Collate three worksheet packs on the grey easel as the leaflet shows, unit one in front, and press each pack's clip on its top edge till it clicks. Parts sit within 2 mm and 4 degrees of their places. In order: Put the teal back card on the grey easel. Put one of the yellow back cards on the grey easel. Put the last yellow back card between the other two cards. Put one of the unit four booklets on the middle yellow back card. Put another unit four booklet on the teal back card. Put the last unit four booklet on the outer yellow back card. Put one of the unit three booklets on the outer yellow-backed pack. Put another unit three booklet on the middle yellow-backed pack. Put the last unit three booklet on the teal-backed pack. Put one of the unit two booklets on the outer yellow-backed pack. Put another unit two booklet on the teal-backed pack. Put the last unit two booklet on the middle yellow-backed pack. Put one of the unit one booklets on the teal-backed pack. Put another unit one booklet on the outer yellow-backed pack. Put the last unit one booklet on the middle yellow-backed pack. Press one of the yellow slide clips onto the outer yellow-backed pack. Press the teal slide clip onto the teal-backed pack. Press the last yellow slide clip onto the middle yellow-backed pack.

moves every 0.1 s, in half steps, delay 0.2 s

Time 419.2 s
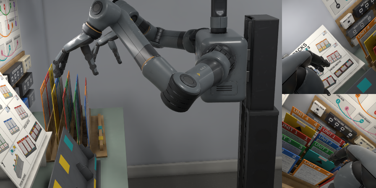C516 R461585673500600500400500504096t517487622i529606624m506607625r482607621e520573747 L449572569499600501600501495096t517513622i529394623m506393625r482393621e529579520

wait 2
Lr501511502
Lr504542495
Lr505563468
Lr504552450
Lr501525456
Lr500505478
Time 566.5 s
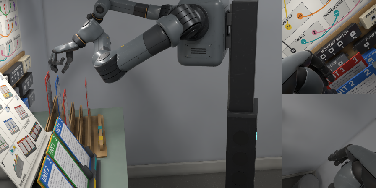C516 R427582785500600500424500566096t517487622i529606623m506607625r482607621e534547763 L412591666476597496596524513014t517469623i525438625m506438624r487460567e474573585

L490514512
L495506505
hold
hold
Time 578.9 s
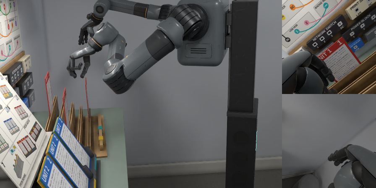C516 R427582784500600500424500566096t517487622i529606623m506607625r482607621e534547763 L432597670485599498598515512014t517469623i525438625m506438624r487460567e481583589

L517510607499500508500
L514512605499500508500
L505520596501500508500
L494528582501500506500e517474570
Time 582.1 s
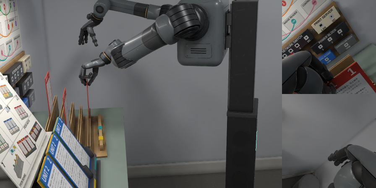C516 R427582784500600499424500565096t517487622i529606623m506607625r482607621e534547763 L433619715475597497596525514001t516463624i524446625m506446625r487460567e485572630

L500492500t505466482i499518491m500515490
L500480500500500498500t505468483m500515491r500500497
L502464500499500496500i498519491r500500497
L502450500499500496500t505469484r500500497
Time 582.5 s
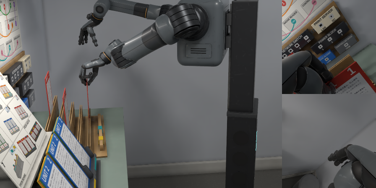C516 R427582784500600499424500565096t517487622i529606623m506607625r482607621e534547763 L433618715475597497596525514000t516460623i524447625m506447624r487460564e484572630

L495442497501500492500r500500497
L490438489500500490500
L487438470502502486500r500499497e471480468
L482442446503502481500e461482445
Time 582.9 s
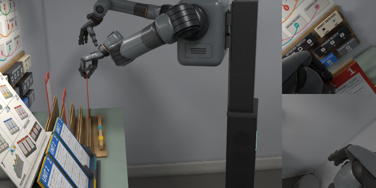C516 R427582784500600499424500565096t517487622i529606623m506607625r482607621e534547763 L432607715481598497597520514000t516460623i524447625m506447624r487460560e481567629

L480448422503502479500e456480424
L486454407501504480500r500499498e460486413
R499498496 L488460399501504482500e472498409
R502498500 L491468400502502484500e484506411
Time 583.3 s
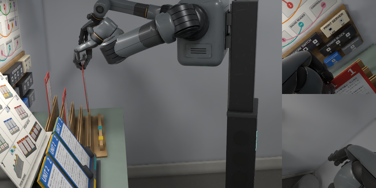C516 R427582785500600499424500565096t517487622i529606623m506607625r482607621e534547763 L430596705492600500599508512000t516460622i524447625m506447624r487459558e474564618

R502500502 L491474400502502484500
L492478398500504484500
L494482394500504484500
L494486394500504484500
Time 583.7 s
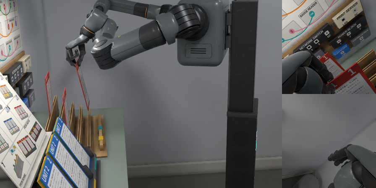C516 R427582784500600499424500565096t517487622i529606623m506607625r482607621e534547763 L427588683504600502599496509000t516460622i524447625m506447624r487458556e470565598

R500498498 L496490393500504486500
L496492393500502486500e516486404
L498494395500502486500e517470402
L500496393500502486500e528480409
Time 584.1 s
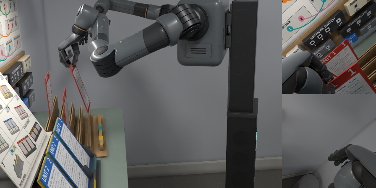C516 R427582784500600499424500565096t517487622i529606623m506607625r482607621e534547763 L426585657515599502599484505000t515460622i524447625m506447624r486458556e473566574

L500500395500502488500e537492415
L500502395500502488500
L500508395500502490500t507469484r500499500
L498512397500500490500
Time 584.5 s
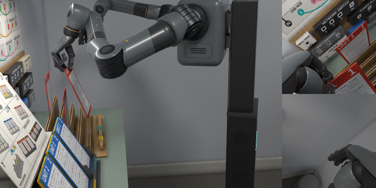C516 R427582784500600499424500565096t517487622i529606623m506607625r482607621e534547763 L426584636523597502597477504000t515460622i524447625m506447624r486458556e478563559

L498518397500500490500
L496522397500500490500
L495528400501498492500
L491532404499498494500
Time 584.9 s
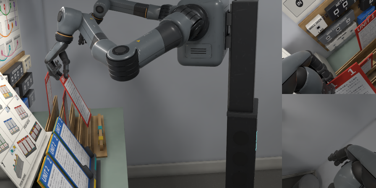C516 R427582784500600499424500565096t517487622i529606623m506607625r482607621e534547763 L426587613530595503595470503000t516460622i524447625m506447624r486457556e489562544

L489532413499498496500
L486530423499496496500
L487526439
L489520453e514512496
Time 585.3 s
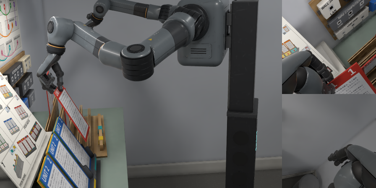C516 R427582784500600499424500565096t517487622i529606623m506607625r482607621e534547763 L424594590535594504594465504000t516460622i524447625m506447624r486457556e501559533

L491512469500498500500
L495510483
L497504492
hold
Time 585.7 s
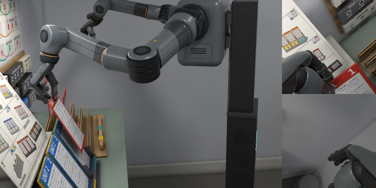C516 R427582784500600499424500565096t517487622i529606623m506607625r482607621e534547763 L422598581536593505593464505000t516460622i524447625m506447624r486457556e504561532

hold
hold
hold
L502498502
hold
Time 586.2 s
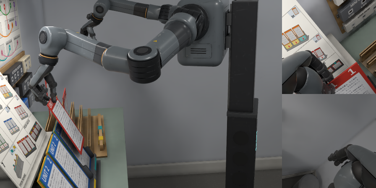C516 R427582784500600500424500565096t517487622i529606623m506607625r482607621e534547763 L421599580536593505593464505000t516460622i524447625m506447624r486457556e504561532

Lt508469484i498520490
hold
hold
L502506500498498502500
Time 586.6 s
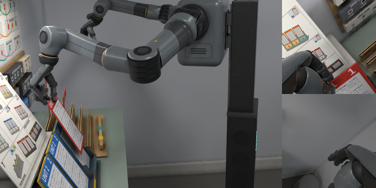C516 R427582784500600500424500565096t517487622i529606623m506607625r482607621e534547763 L421599580536593505593464505000t516460622i524447625m506447624r486457556e504561532

L506516499499496506500
L518530501500496512500
L531542503498496516500
L543550503499498518500
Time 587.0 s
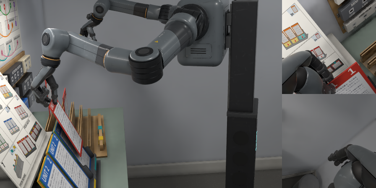C516 R427582784500600499424500565096t517487622i529606623m506607625r482607621e534547763 L422601580532594505594467508000t517460623i524447625m506447624r486457556e505561531

L547548505498500516500
L539544506500500510500
L525538504499500506500
L514530502
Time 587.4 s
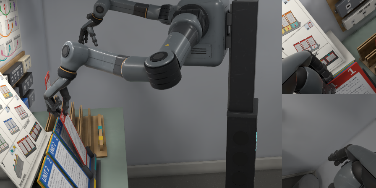C516 R427582784500600499424500565096t517487622i529606623m506607625r482607621e534547763 L431613581520598504598480510000t517460623i524447625m506447624r486457556e519565527

L508518501
L504508501
hold
hold
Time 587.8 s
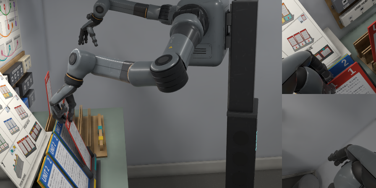C516 R427582784500600499424500565096t517487622i529606623m506607625r482607621e534547763 L433617581518598503598481510000t517460623i524447625m506447624r486457556e522566526

hold
L502500500t505476489i499515493m500511494
L502498500t502492497i500505498m500504498
L504498501t500501500i500499500m500499500
L504496501t500501500i500499500m500499500
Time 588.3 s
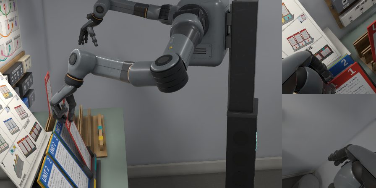C516 R427582784500600500424500565096t517487622i529606623m506607625r482607621e534547763 L434617581519598503598481510000t516460623i524447625m506447624r486457556e522566526

L498492500t500501500i500498500m500498500
L490490500t500502500i500498500m500498500
L481488497t501505500i501492500m500494500r500501502
L475486496t501506500i501493500r500501505
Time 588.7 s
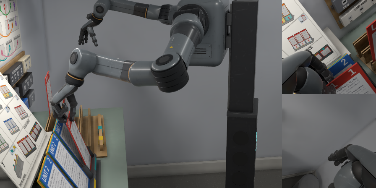C516 R427582784500600500424500565096t517487622i529606623m506607625r482607621e534547763 L434616582519598503598481510002t516463623i524445625m506445624r486457556e522566526

L471474496t501504500i500495499r500501505
L467464497t500502501i500499500r500501505
L466458503500500502500m500499500r500501505
L468458515499500506500r500501504
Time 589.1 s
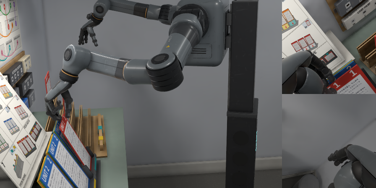C516 R427582784500600500424500565096t517487622i529606623m506607625r482607621e534547763 L429613581519598503598481510013t517468623i525438625m506439624r487458560e518565527

L476464538498498512500r500501503
L483472561497498519500
L496474582497498523500r500500501
L508474594496498525500
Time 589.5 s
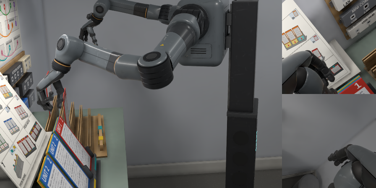C516 R427582784500600500424500565096t517487622i529606623m506607625r482607621e534547763 L421603587512599503599488511014t517469624i525438625m506438624r487460566e509566531

L522472600496498527500
L529472597496498527500e467522533
L530476590498500525500e465520538
L529482585497500523500e464524542
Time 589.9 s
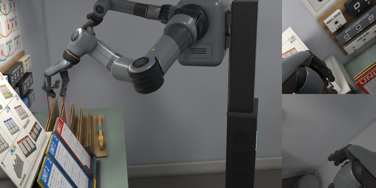C516 R427582784500600500424500566096t517487622i529606623m506607625r482607621e534547763 L423597607493600499599507513014t517469624i525438625m506438624r487460566e502571538

L517498572497498517500
L504510562498498512500
L490522550499500508500
L483526535
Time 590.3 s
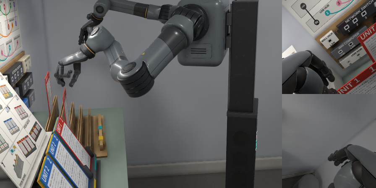C516 R427582784500600500424500565096t517487622i529606623m506607625r482607621e534547763 L428595625478597496596523514014t517469624i525438625m506438624r487460566e494577548

L485522521
L491514509
L496506503
hold
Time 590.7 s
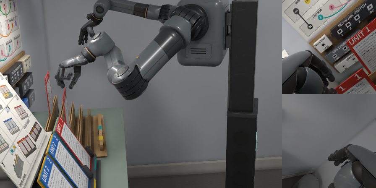C516 R427582784500600500424500565096t517487622i529606623m506607625r482607621e534547763 L425599631475597496596525513014t517469624i525438625m506438624r487459566e492579553

L500500500
hold
L500500500
L498506498
L493516497502500502500
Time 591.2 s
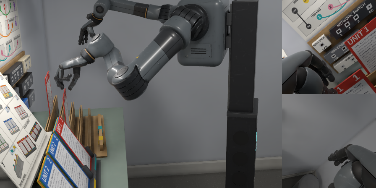C516 R427582784500600499424500565096t517487622i529606623m506607625r482607621e534547763 L424600632475597496596525513014t517469624i525438625m506438624r487459566e492579553

L493528497
L498536498e507504495
L500532500
L500520500
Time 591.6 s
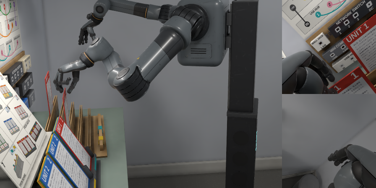C516 R427582784500600500424500565096t517487622i529606623m506607625r482607621e534547763 L423606632475597497596525514014t517469624i525438625m506438624r487459566e493580553

L500510500
hold
hold
Lt500496500i500504500m500502500
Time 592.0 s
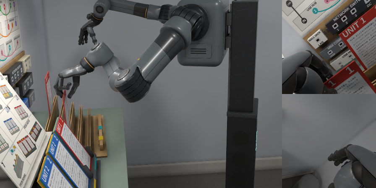C516 R427582784500600499424500565096t517487622i529606623m506607625r482607621e534547763 L423608632475597497596526514014t517469624i525438625m506438624r487459566e494581553

Lt500494500i499506500m500505500
Lt500494500i499506500
Lt500494499i499507499m500505500
Lt500494499i499506499m500505500
Lt500498500i500502500m500505500
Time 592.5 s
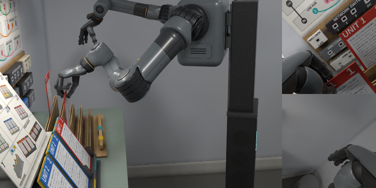C516 R427582784500600500424500565096t517487622i529606623m506607625r482607621e534547763 L423608632475597497596526514004t517463624i524444625m506443624r487459566e494581553

Lm500500499
Lt502486495i499508497m500505497r500500499
Lt504473487i499514493m500511493r500500497
Lt505465481i498519491m500516491
Lt505467482r500500497
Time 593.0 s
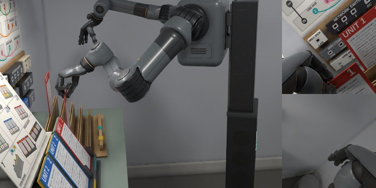C516 R427582784500600500424500565096t517487622i529606623m506607625r482607621e534547763 L423608632475597497596525514000t517460623i524446625m506446624r487459565e494581553

Lt505468483i498519491r500500497
Lm500516491
L500492500r500500497
L500482500500500498500
L500464500499500496500r500499497
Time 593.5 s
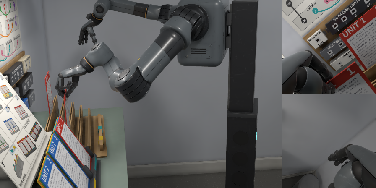C516 R427582784500600500424500565096t517487622i529606623m506607625r482607621e534547763 L423608632475597497596525514000t516459623i524446625m506446624r487459561e494581553

L500450500499500494500
L498444498501500492500
L499446494502500488500r500499498
L505456477501498482500e489478494
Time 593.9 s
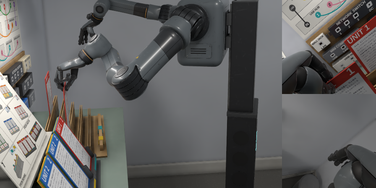C516 R427582784500600500424500565096t517487622i529606623m506607625r482607621e534547763 L423598632479598498597521513000t516459623i524446625m506446624r487458558e491579554

L509466456502498475500
L518474430504498471500
L525480411505498469500
L523488401506498473500
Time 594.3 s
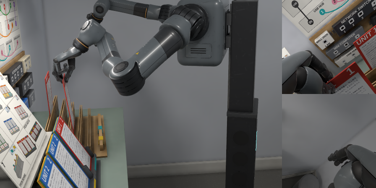C516 R427582785500600499424500566096t517487622i529606623m506607625r482607621e534547763 L426591622496600500599504515000t516459623i524446625m506446624r486458556e492574549

L517496398505498479500
L508502396502500484500
L502504396500502486500
L500506395500502488500
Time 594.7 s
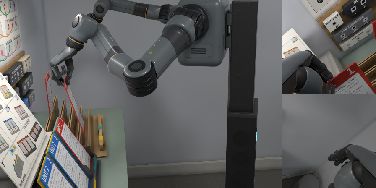C516 R427582784500600499424500565096t517487622i529606623m506607625r482607621e534547763 L430589603512599504598488515000t516459623i524446625m506446624r486458556e500572540

L498508397501502492500
L498508395501502492500
L500508395501502492500
L500510397501502492500
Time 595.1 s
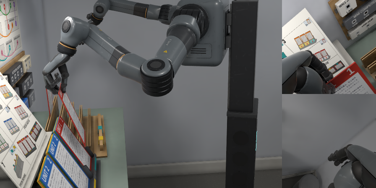C516 R427582784500600499424500565096t517487622i529606623m506607625r482607621e534547763 L430591577521598504597479513000t516459623i524446625m506446624r486458556e515570530

L500510397499504492500
L499510399499504494500
L500510397501502494500
L502510396501502492500t506468483i498520490m500515492
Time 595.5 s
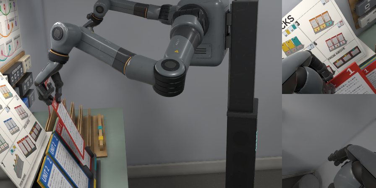C516 R427582784500600499424500565096t517487622i529606623m506607625r482607621e534547763 L430593554526596505596474510000t516459623i524446625m506446624r486458556e523570527

L502510394499502492500
L500508397499502494500
L500510397499502494500
L500510397499502494500
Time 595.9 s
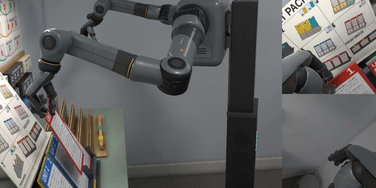C516 R427582784500600499424500565096t517487622i529606623m506607625r482607621e534547763 L431596534531595505595469508000t516459623i524446625m506446624r486458556e525568526

L498508397499502496500
L500508407499502496500
L501506417
L502504433
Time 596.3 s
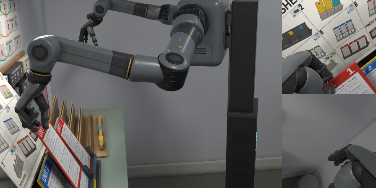C516 R427582784500600500424500565096t517487622i529606623m506607625r482607621e534547763 L431598511535594505594465506000t516459623i524446625m506446624r486458556e523565525

L500504449
L501502467
L501500480
hold
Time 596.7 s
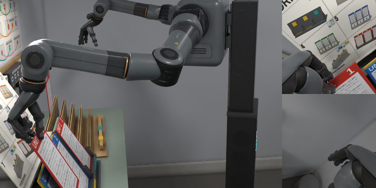C516 R427582784500600500424500565096t517487622i529606623m506607625r482607621e534547763 L431600498535593505593464506000t516459623i524446625m506446624r486458556e519561526

hold
hold
L504508501498500502500
L509520503499498506500
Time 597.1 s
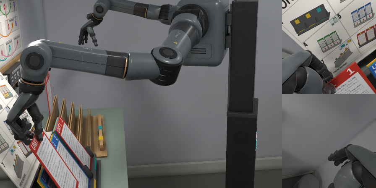C516 R427582784500600500424500565096t517487622i529606623m506607625r482607621e534547763 L431600496535593505593465506000t516459623i524446625m506446624r486458556e518561526

L519534505498498510500
L531546507498498514500
L542548508498498516500
L546548507498500516500
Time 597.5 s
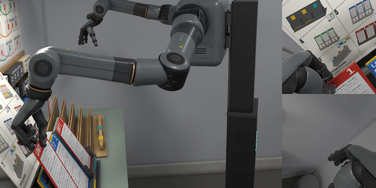C516 R427582784500600499424500565096t517487622i529606623m506607625r482607621e534547763 L434607497528596504596472508000t516459623i524446625m506446624r486458556e527567525

L537542504500500510500
L525536502501500504500
L510526502
L506518501
